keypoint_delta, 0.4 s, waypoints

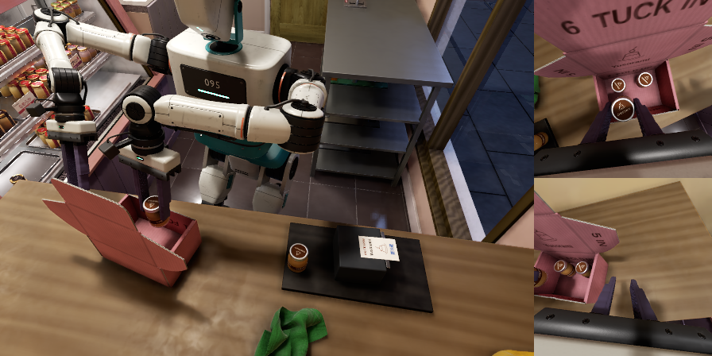R -482 621 554, -1 84 -54, -89 24 38, 32. L -257 599 461, -10 97 -21, -89 1 45, 48. Base. Camera 767, 1 73 69, 100 -1 0

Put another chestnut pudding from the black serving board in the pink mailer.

R500500500500500500500500500 L427503533511499490492500507 B500500500
